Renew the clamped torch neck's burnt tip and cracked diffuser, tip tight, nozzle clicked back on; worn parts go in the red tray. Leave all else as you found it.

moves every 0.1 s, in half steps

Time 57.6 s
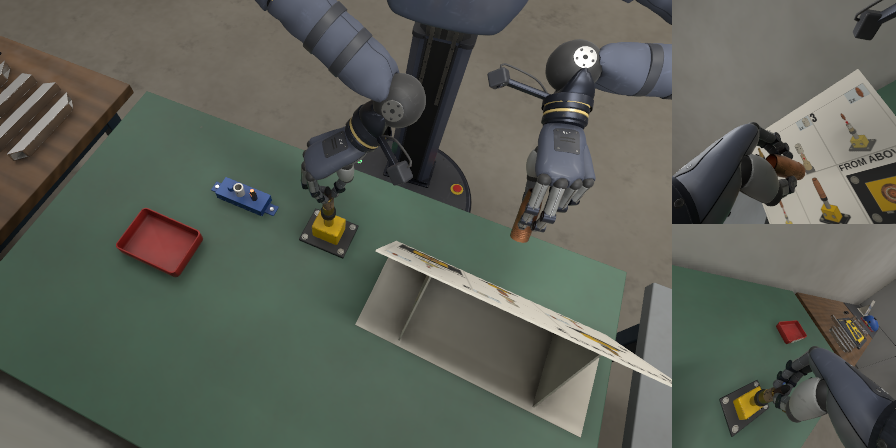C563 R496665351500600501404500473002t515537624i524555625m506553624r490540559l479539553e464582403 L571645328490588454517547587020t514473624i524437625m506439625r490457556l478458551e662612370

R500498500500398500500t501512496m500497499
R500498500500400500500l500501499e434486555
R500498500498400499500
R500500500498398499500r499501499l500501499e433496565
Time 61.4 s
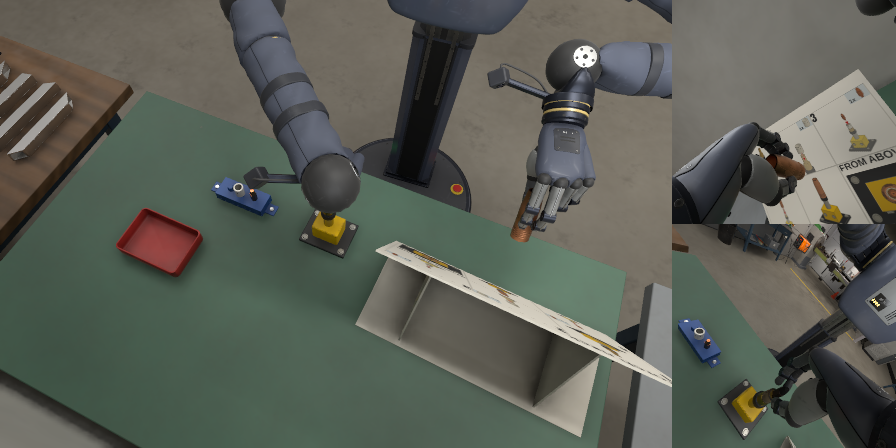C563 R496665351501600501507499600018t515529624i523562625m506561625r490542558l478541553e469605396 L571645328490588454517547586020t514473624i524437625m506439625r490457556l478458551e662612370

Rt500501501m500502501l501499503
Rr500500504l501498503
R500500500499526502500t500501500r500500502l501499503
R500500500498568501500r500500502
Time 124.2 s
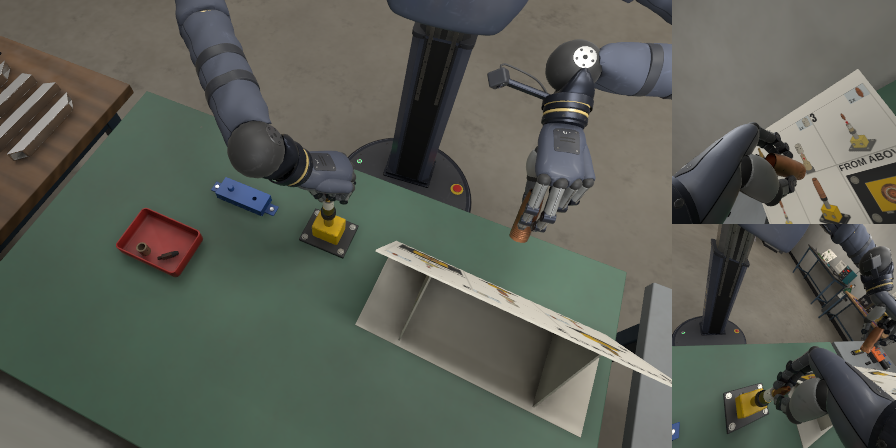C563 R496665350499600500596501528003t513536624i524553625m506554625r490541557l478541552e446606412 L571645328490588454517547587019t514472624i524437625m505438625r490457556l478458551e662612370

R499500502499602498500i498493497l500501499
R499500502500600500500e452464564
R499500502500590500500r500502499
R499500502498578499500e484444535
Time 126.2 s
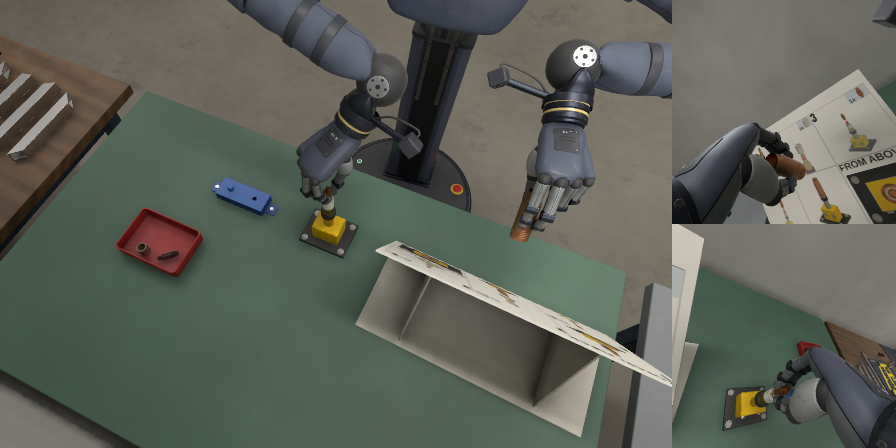C563 R496665351500600500411500454003t514535624i523554625m506554625r490543556l478542551e456589406 L571645328490588454517547587020t514472624i524437625m507438625r490457556l478458551e662612370

R500500500502604501500e561520456
R499500502502604501500
R499500502500602500500e552518468
R499500502501602498500e552492476
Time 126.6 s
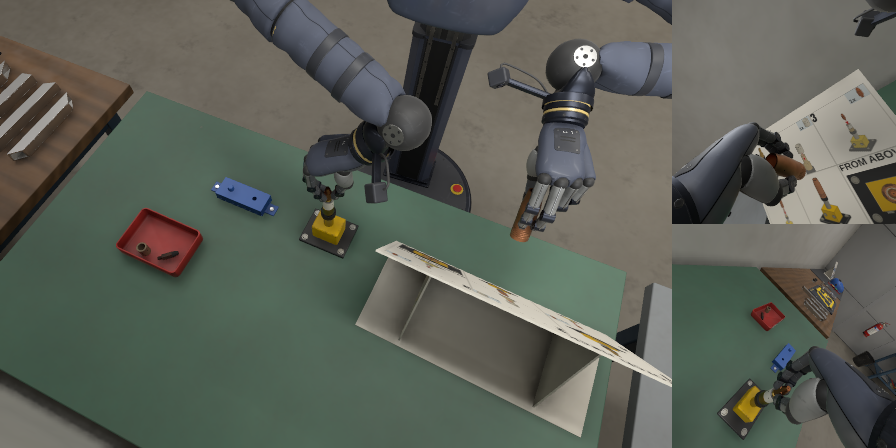C563 R496665351500600500405500530003t514535624i523554625m506554625r490543556l478542551e468594397 L571645328490588454517547586020t514472624i524437625m507438625r490457556l478458551e662612370

R499500502501590498500
R502500501500552500500e519504492
hold
Rt503510497i499494498
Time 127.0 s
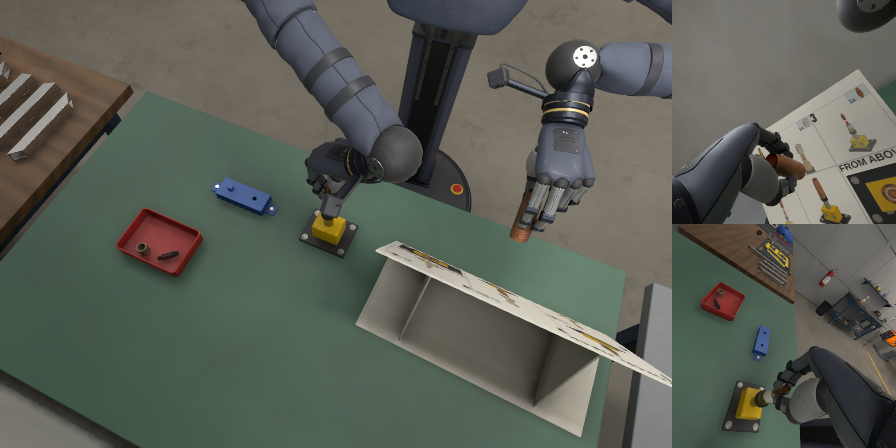C563 R496666351499600500426500567003t514535624i523553625m506554625r490543556l478542551e474593395 L571645328490588454517547586020t514472624i524437625m507438625r490457556l478458551e662611370

R499500502501500498500
Rt502507498i499496499m500497498
Rt500502500i499499500m500499500
Rt500499500i499501500m500501500
Rt500498500i500503500m500503500
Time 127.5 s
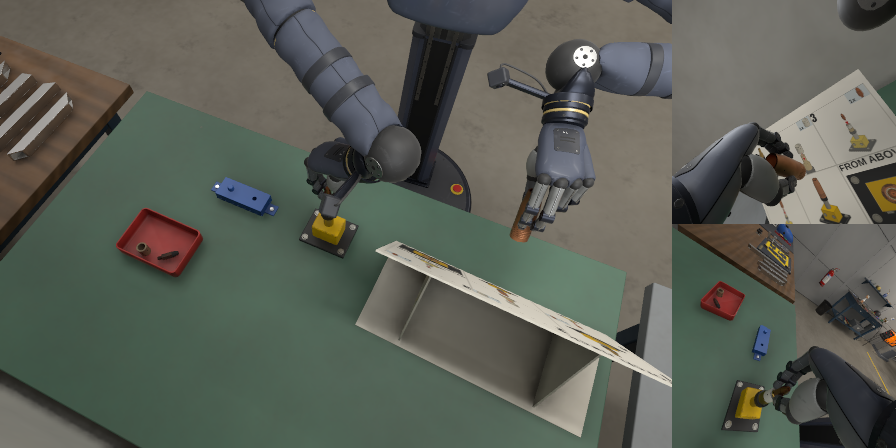C563 R496665351500600500426500567005t514534624i524554625m506554625r490543556l478542551e473593395 L571645328490588454517547586020t514472624i524437625m507438625r490457556l478458551e662611370

Rt500497500i500504500m500504500
Rt500496499i500504499m500505500
hold
Rt500501500i500503500m500503500
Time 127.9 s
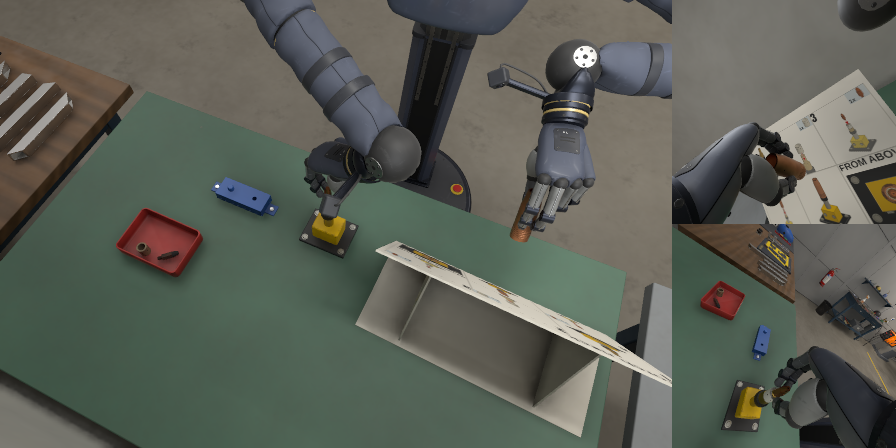C563 R496666351500600500426500567014t514530623i523559624m506559625r490543556l478542551e473593395 L571645328490588454517547587020t514472624i524437625m507438625r490457556l478458551e662611370

R500498500500486500500t501501501i500504501m500504501r500499502l500499501
R500498500500448500500r500498506l501498505
R500500500500414500500m500502500r500499504l500498504
R499500502500400500500t500499500i500501500r500497504l501499506e469464523
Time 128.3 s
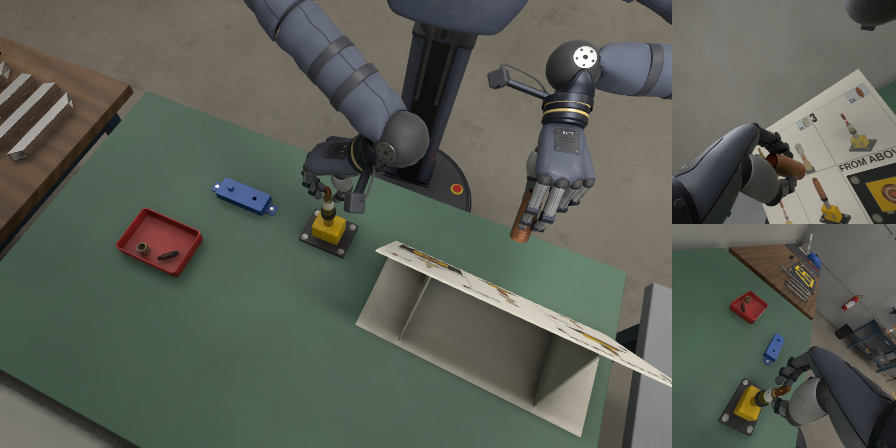C563 R496666350500600500407500536017t515531624i523562625m506563625r490541560l478540555e471590397 L571645328490588454517547587020t514472624i524437625m507438625r490457556l478458551e662611370

R499498502500398500500r500498504
R499498502498398499500l501499504e456464534
R500500500498400499500l500500502
R500498500500400500500r500501501l500500501
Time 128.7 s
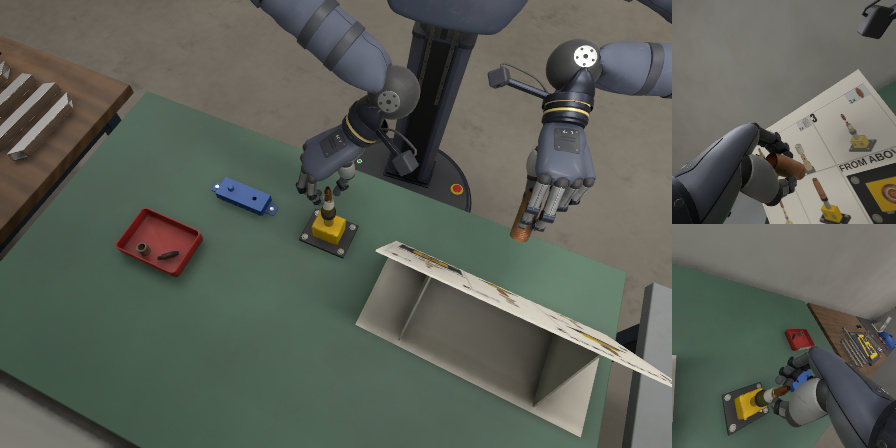C563 R496666350500600500408500460018t515530624i523563625m506563625r490539564l479539559e461583404 L571645328490588454517547586020t514472624i524437625m507438625r490457556l478458551e662611370

R499498502500398500500r500501501e436486553
R499500502500398500500r500501501
R499500502501400498500e434498563
R498500499501400498500r500500501
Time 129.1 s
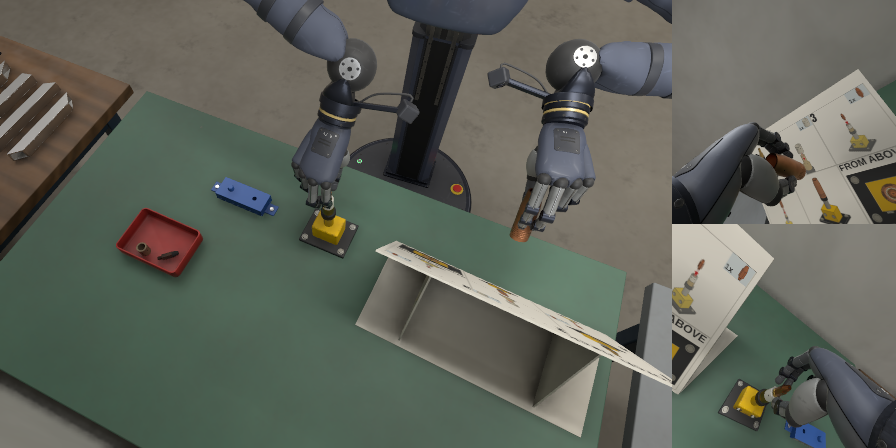C563 R496666351499600501463501407018t515530624i523563625m506563625r490540565l479539560e447581417 L571645328490588454517547586020t514472624i524437625m507438625r490457556l478458551e662611370

R498498499499404498500e452500558
R498500499499422498500
R498500499501438498500e492480521
R498500499501444498500
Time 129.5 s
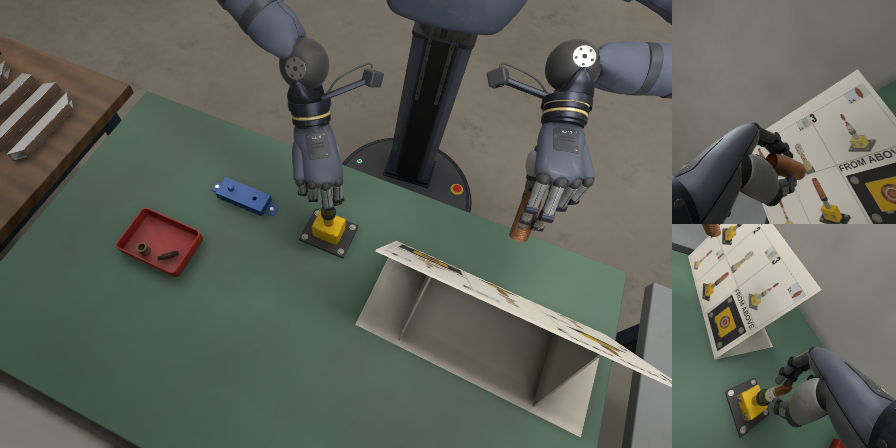C563 R496666351499600501524501403018t515530624i523563625m506563625r490540566l479539560e440579425 L571645328490588454517547586020t514472624i524437625m507438625r490457556l478458551e662611370

R499498496498446499500
R499498498498450499500e481530509 Lt504483495m499507497
R497498497500454500500e465566514
R496502501500454500500
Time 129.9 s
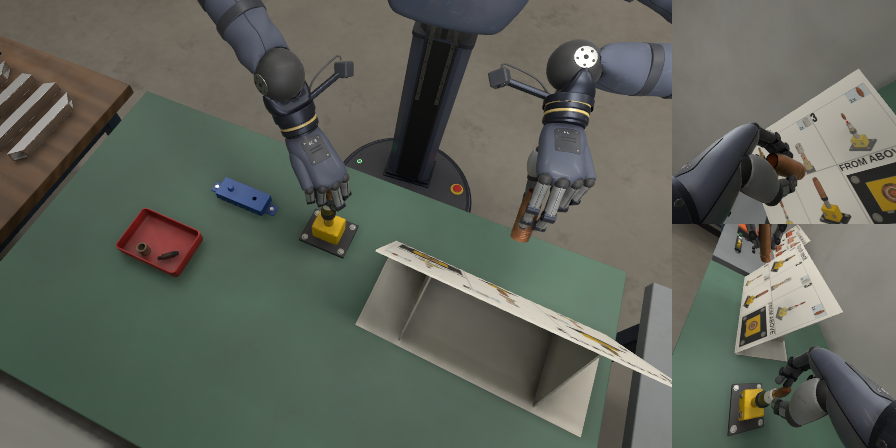C563 R496665351500600500559500419018t515530624i523563625m506563625r490540566l479539560e437584427 L571645328490588454517547587020t515472624i524437625m506438624r490457556l478458551e662611370

R498502501500448500500
R500500500500436500500
R502500501500428500500
R502500501500420500500e517548465
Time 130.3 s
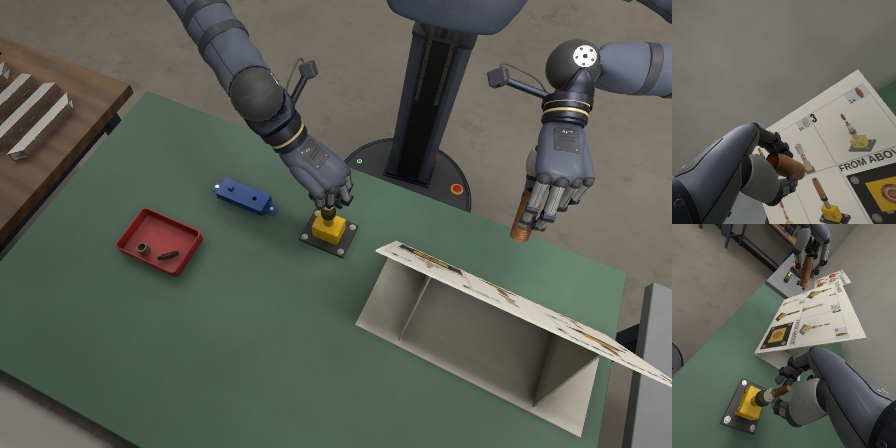C563 R496665351500600500589501453018t515530624i523563625m506563625r490540566l479539560e435599426 L571645328490588454517547586020t516472624i524437625m506438624r490457556l478458551e662611370

R500500500500408500500 Lt501483495
R500500500500400500500e547534438
R500500500500398500500
R502500499500396500500e573510428
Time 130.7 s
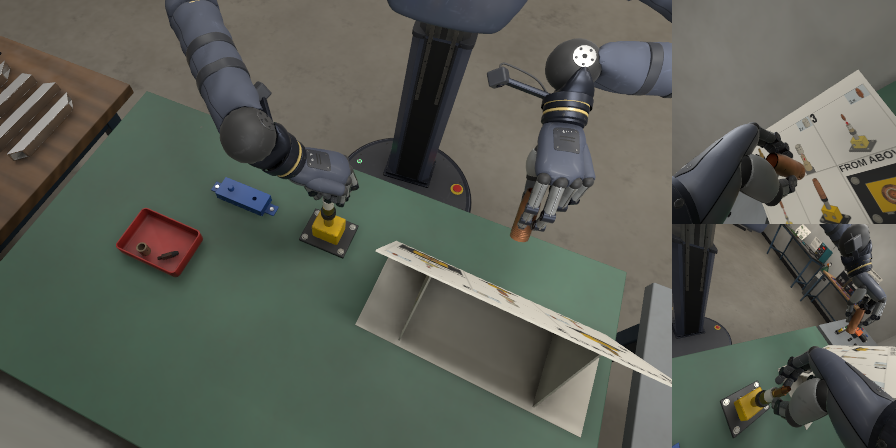C563 R496665351500600500597500524018t515530624i523563625m506563625r490540566l479539560e444606413 L571645328490588454517547586020t515472624i524437625m506438624r490457556l478458551e662611370

R502502501499396502500
R500500500499398502500e583498437 Le500502500
R500502500499398502500
R498500499499396504500e573492457
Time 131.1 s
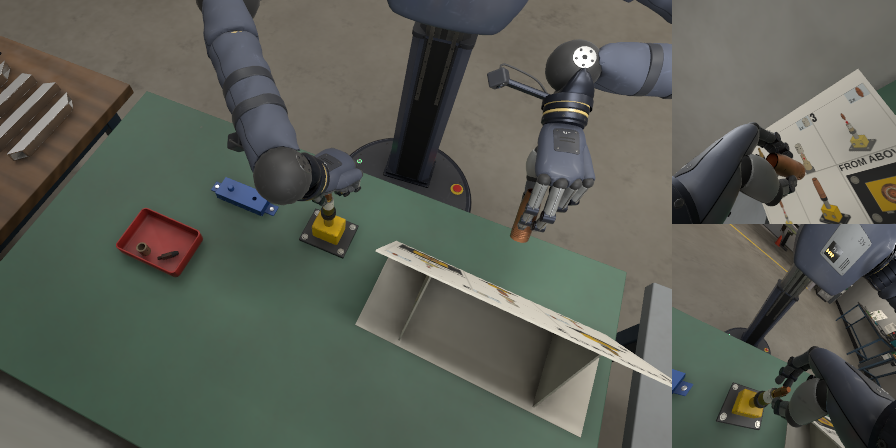C563 R496666351502600500552499586018t515530624i523563625m506563625r490540566l479539560e461607400 L571646328490588454517547587020t515472624i524437625m506438624r490457556l478458551e662611370

R498498499499396504500
R498498499499420504500
R500500500499462504500
R498500499
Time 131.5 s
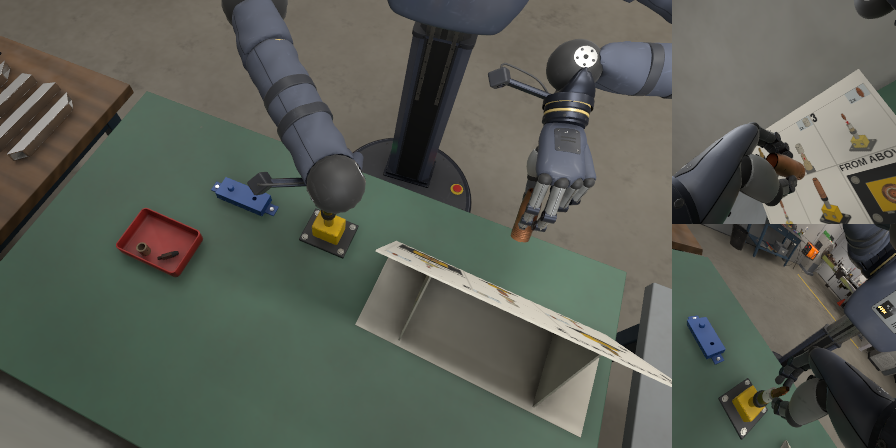C563 R496665351501600500499500600018t515530624i523563625m506563625r490540566l479539560e470606396 L571645328490588454517547586020t515472624i524437625m506438624r490457556l478458551e662611370

hold
hold
hold
Rt500503500i500496500m500496500
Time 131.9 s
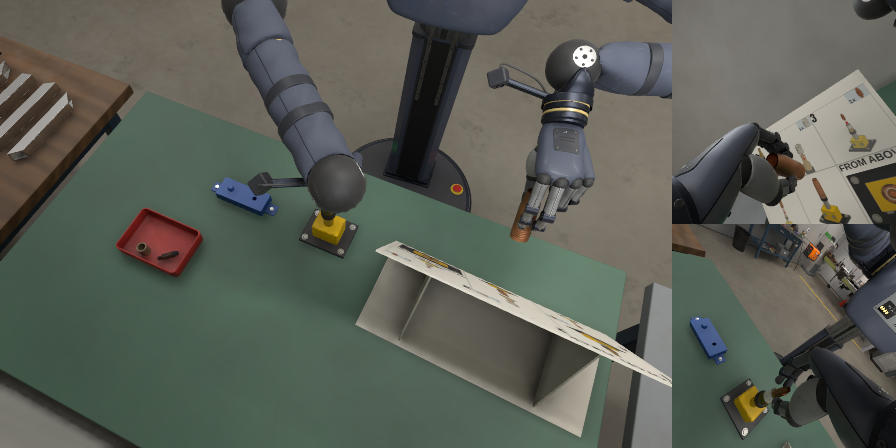C563 R496666351501600500498500600018t515530624i523563625m506563625r490540566l479539560e470606395 L571645328490588454517547586020t515472624i524437625m506438624r490457556l478458551e662611370

Rt500504500i500495500
Rt500504500i500495500m500495500
Rt500504500i500495500m500495500
Rt500499500i500495500m500495500
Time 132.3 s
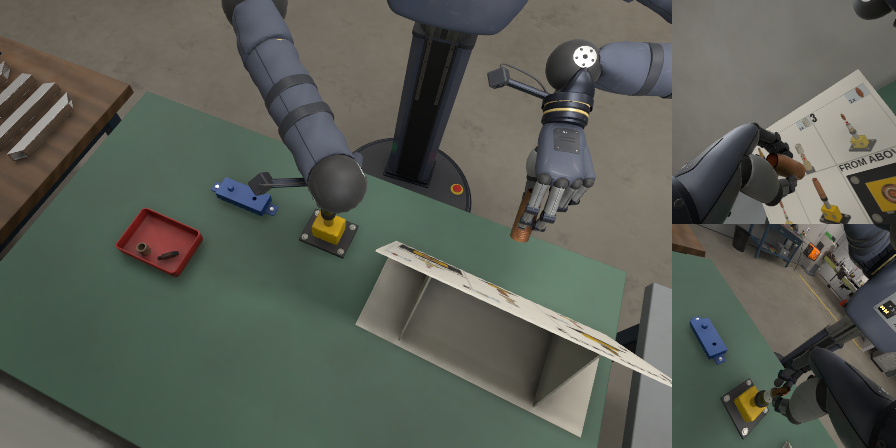C563 R496666351500600500498500600009t515533624i524557626m506557625r490540566l479539560e470606395 L571645328490588454517547587020t515472624i524437625m506438624r490457556l478458551e662611370

Ri500495500m500495500
Rt501501500i500496500m500499500
Rt501508498i499498498m500498498r500500499l500500499
Rt501513496i499496497m499496497r500500497l500500497
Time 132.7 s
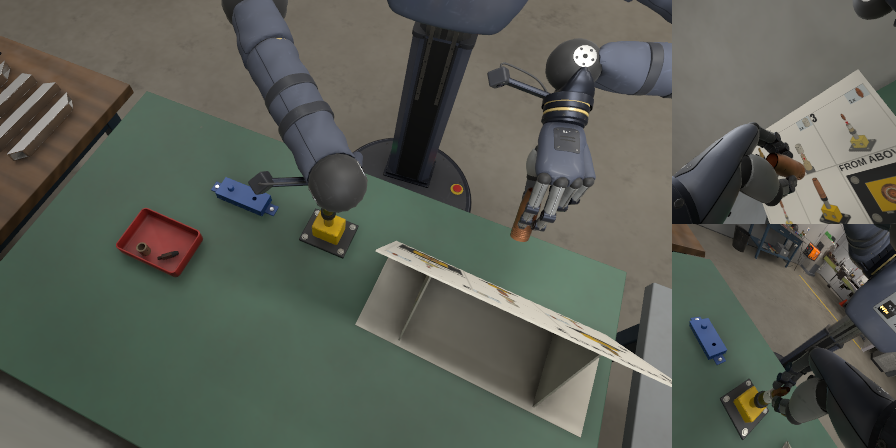C563 R496665351500600500498500600007t515533625i524554626m507555625r490540566l479539560e470606395 L571645329490588454517547586020t515472624i524437625m506438624r490457556l478458551e662611370

Rt501514496i499495497m499494497l501500497 Lt501483495m500506498
R500498500500506500500t501510497i499496498m499495498r500500497e499492502
R499498502500542500500i499496499r500500497l501501498e486498505
R499500502500582500500m500496498l501500498
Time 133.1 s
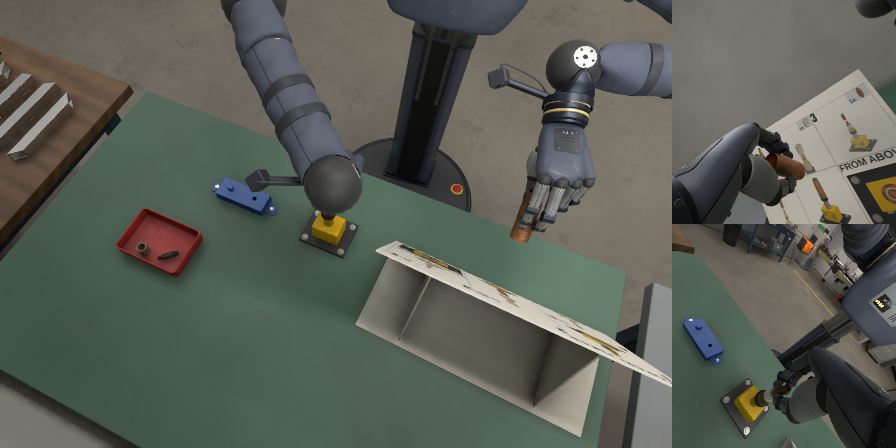C563 R496666350500600500512500599004t515535624i524554625m506554624r490540562l479540556e469605396 L571645328490588454517547586020t514472624i524437625m506438625r490457556l478458551e662611370

R499500502500600500500i499495499r500500497l500500498
R499498502500602500500t502511497i498494498r500500497l500500498e427506543
R499498502498602499500t502512496m500496498l500500498
R499500502498602499500t503512496r500501498l500501498e417494563 Le498500499
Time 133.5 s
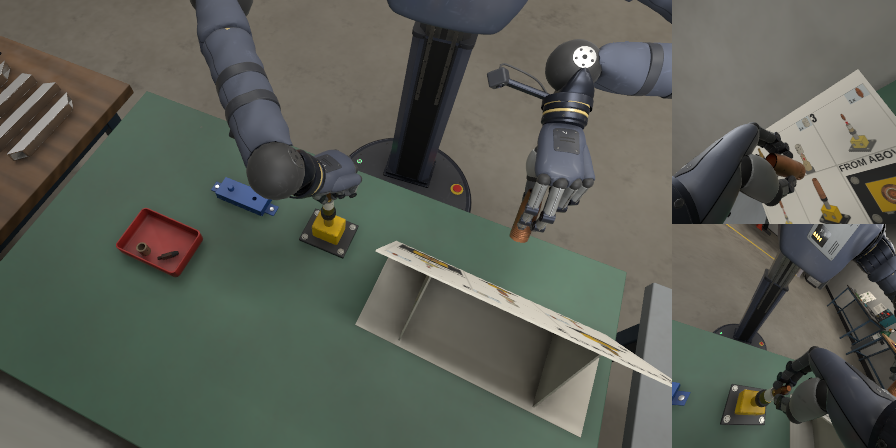C563 R496666350499600500577501563003t513536624i524553625m506554624r490540559l479540553e454607404 L571645328490588454517547586020t514472624i524437625m506438625r490457556l478458551e662611370

R499500502499604498500t503512496i498493497m500494498l500501498
R499500502501604498500r500501498e427486572 Le498500499
R499500502501602498500r499501499l500501499
R499500502498600499500e449466567
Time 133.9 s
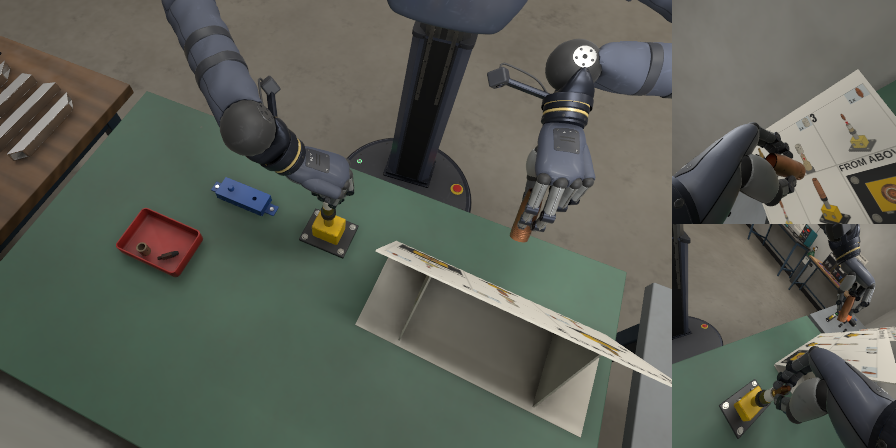C563 R496666350500600501600500490002t513536624i524553625m506554625r490541557l478541552e439604419 L571645328490588454517547587020t514472624i524437625m506438625r490457556l478458551e662611370

R499498502498592499500
R499500502498582499500r500502499e482444539
R502500501500572500500e504422516
R502500501500560500500
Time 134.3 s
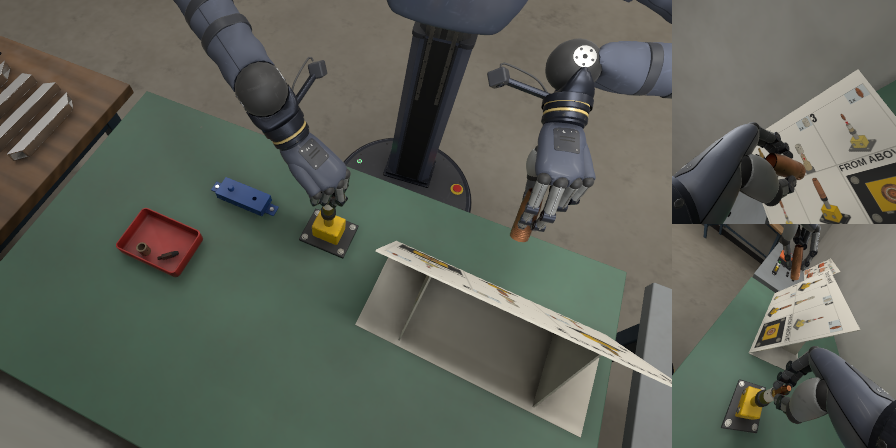C563 R496666350500600500574500433002t513536624i524554625m506554625r490543556l478542551e435591427 L571645328490588454517547586020t514472624i524437625m506438625r490457556l478458551e662611370

R499500502500552500500
R499500502500548500500e517454498
R501500502502550501500e504490499
R501500502502556501500e492526498
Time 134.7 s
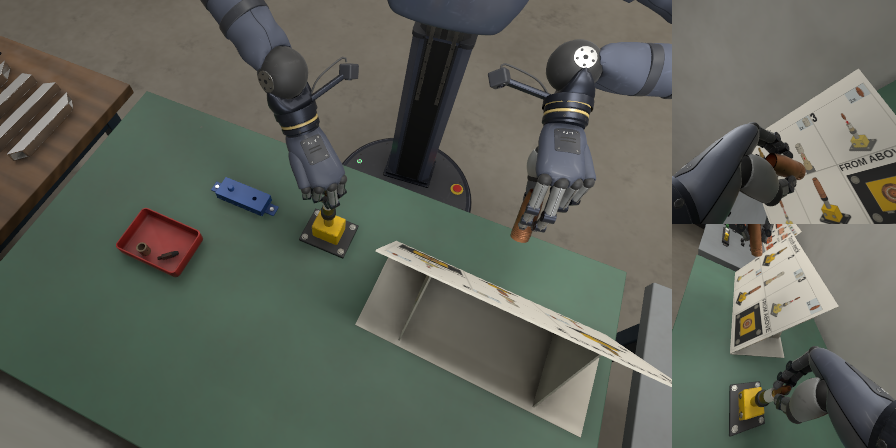C563 R496666351500600500544500410002t513536624i524554625m506554625r490543556l478542551e438582427 L571645328490588454517547587020t514472624i524437625m506438625r490457556l478458551e662611370

R501500502500564500500e487550494
R501500502500570500500t504513496e494558484
R499500502500582500500
R499500502500596500500
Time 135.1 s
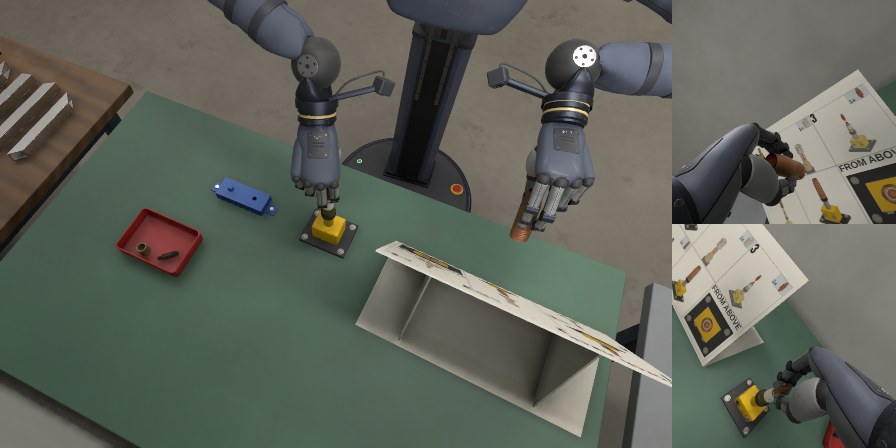C563 R496666351500600500492500400002t514536624i524554625m506554625r490543556l478542551e437592423 L571645328490588454517547586020t514472624i524437625m506438625r490457556l478458551e662611370

R500500500500604500500e555502434
R500500500500604500500
R500500500502602501500e569500434
R500500500502602501500e572500438
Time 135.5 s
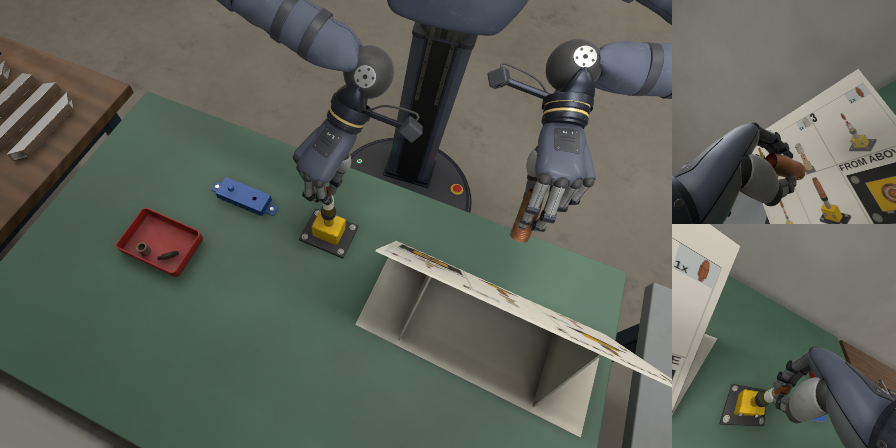C563 R496666351500600500424500435002t514536624i524554625m506554625r490543556l478542551e450592409 L571645328490588454517547586020t514472624i524437625m506438625r490457556l478458551e662611370

R500500500502604501500
R499500502502604501500e566510453
R499500502502604501500e564498463
R499500502502604501500e558500470
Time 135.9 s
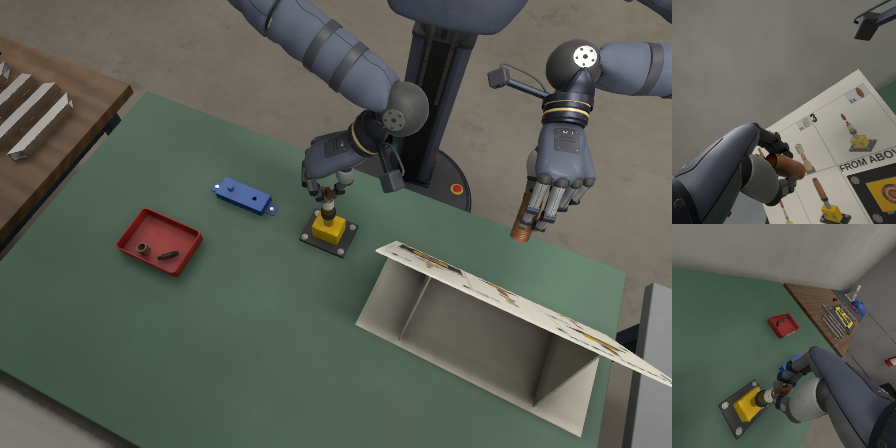C563 R496666351500600500400500508002t514536624i524554625m506553625r490543556l478542551e465594399 L571645328490588454517547586020t514472624i524437625m506438625r490457556l478458551e662611370

R499500502501602498500e550498476
R499500502501594498500e540500482 Lt503483495m500507497
R499500502500558500500
R499500502500520500500
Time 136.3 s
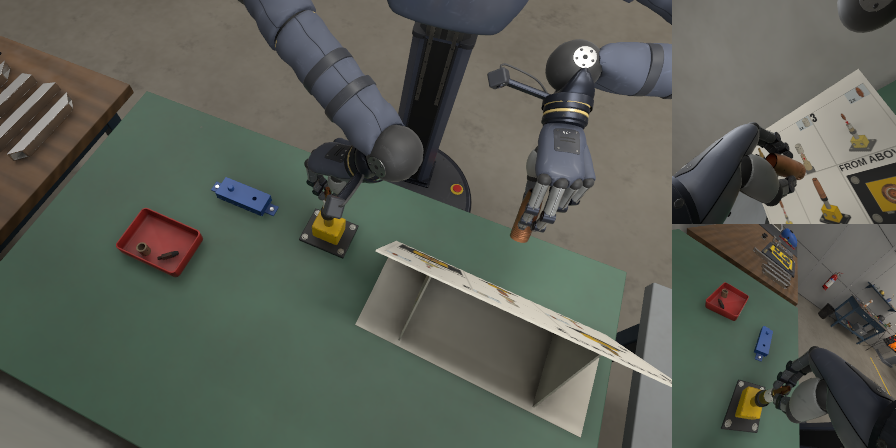C563 R496666350500600500425500566002t514536624i524554625m506553625r490543556l478542551e473594395 L571645328490588454517547587020t514472624i524437625m506438625r490457556l478458551e662611370

hold
hold
Rt501507498i499496499m500498499
Rt500501500i500500501m500500501
Rt500499500i500502500m500502500
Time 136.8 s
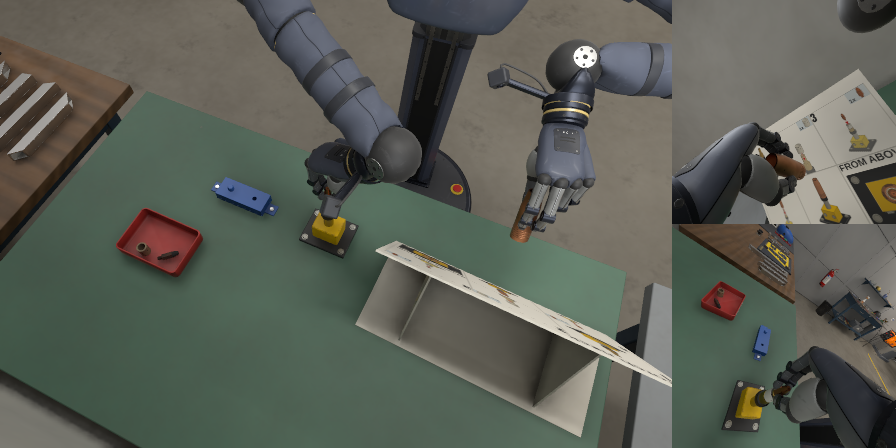C563 R496666351500600500426500567004t514535624i524555626m506554625r490543556l478542551e473594395 L571645328490588454517547586020t514472624i524437625m506438625r490457556l478458551e662611370

Rt500497500i500503500m500503500
Rt500497499i500504499m500504499
Rt500495500i500507500m500508500r500499502l500499501
Rt501496500i500507499m500507500r500500504l500499504
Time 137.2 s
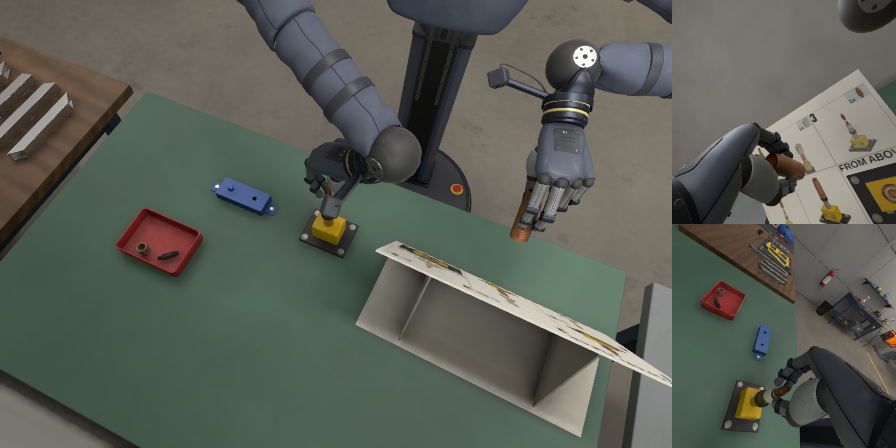C563 R496666351500600500425500567015t514530624i524561625m506560625r490542557l478541552e473594395 L571645328490588454517547586020t514472624i524437625m506438625r490457556l478458551e662611370

Rt501499501i500504500r500499503l500499503
R500498500500478500500r500498506l501499505
R500500500500436500500t500501500r500498505e489474510
R499500502500408500500r500499505l501499504
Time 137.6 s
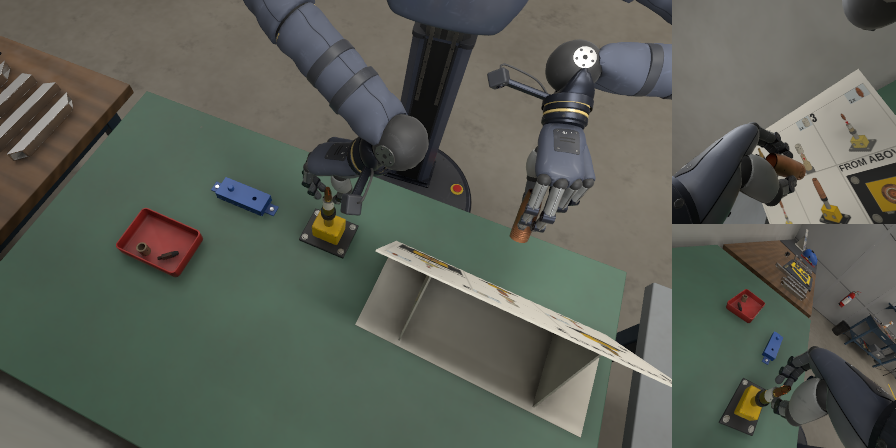C563 R496666350500600500408500540018t515530624i524563625m506563625r490540564l479540557e472592396 L571645328490588454517547587020t514472624i524437625m506438625r490457556l478458551e662611370

R499498502500400500500r500500502l500500502
R499498502500400500500r500500502e459464530
R499500502500400500500l500500501
R500500500500398500500e445468543
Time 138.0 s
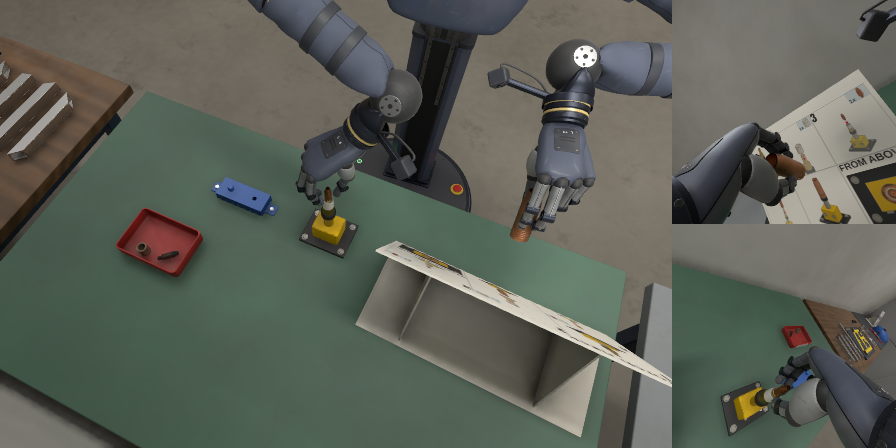C563 R496666351500600501407500464018t515530624i524563625m506563625r490540566l478539559e463585402 L571645328490588454517547586020t514472624i524437625m506438625r490457556l478458551e662611370

R500498500500398500500
R499498502500400500500
R499500502501400498500e432494561
R498500499499400498500
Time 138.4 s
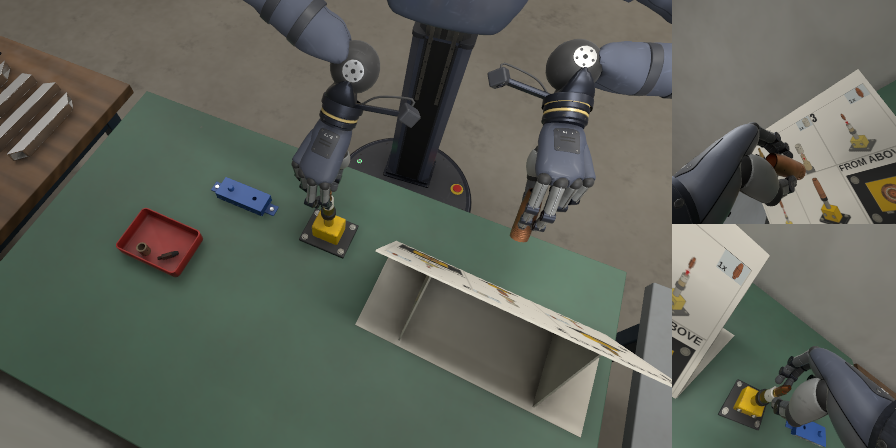C563 R496666351499600501459500409018t515530624i524563625m506563625r490540566l479539560e449581414 L571645328490588454517547586020t514472624i524437625m506438625r490457556l478458551e662611370

R498500499499400498500e442500563
R498498499501410498500
R498498499501426498500e476492535
R498500499501438498500e497476518
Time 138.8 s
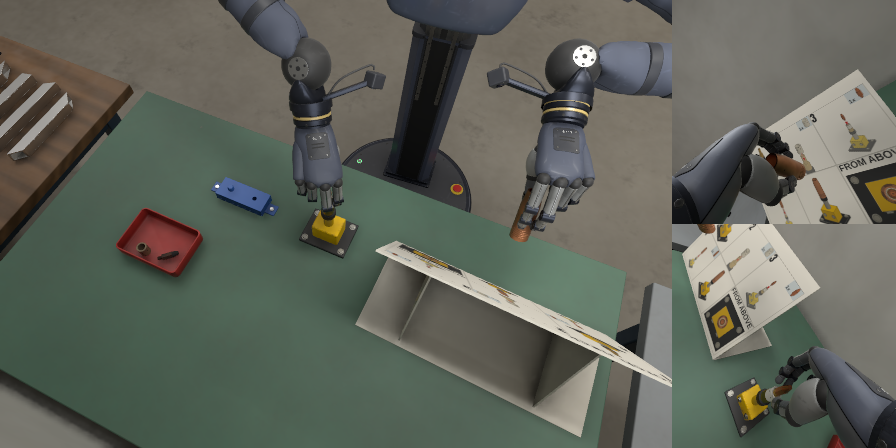C563 R496666351499600501522501402018t515530624i524563625m506563625r490540566l479539560e440580425 L571645328490588454517547586020t514472624i524437625m506438625r490457556l478458551e662611370

R498500499500442500500
R499498498498448499500
R499498498498454499500e479532509
R499500498500456500500
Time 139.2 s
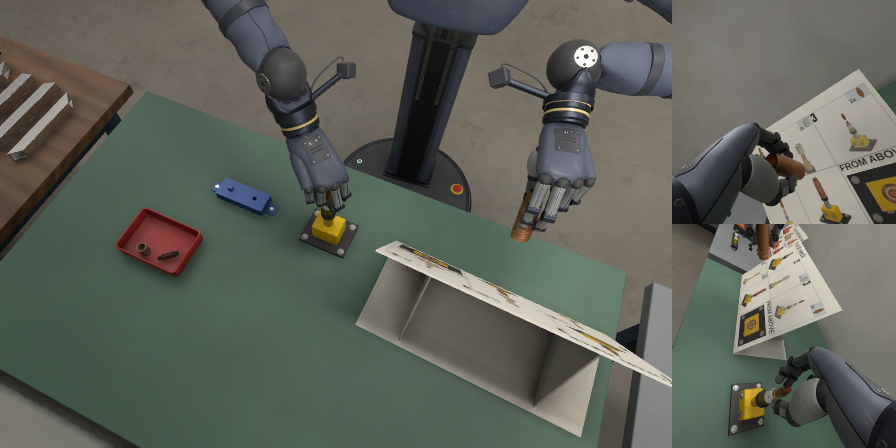C563 R496666351499600500556501417018t515530624i524563625m506563625r490540566l479539560e439580426 L571645328490588454517547586020t514472624i524437625m506438625r490457556l478458551e662611370

R496502501500454500500
R498500501500446500500
R500500500501436498500
R502500501501428498500
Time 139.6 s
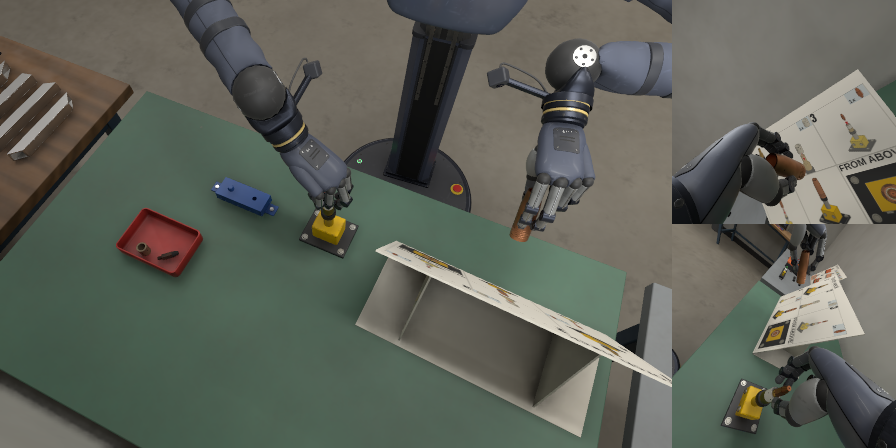C563 R496666351500600500586500449018t515530624i524563625m506563625r490540566l479539560e435595427 L571645329490588454517547586020t514472624i524437625m506438625r490457556l478458551e662611370

R500500500500418500500e517552465
R500500500498406499500e538534444
R502500501498398499500
R502500499500396500500
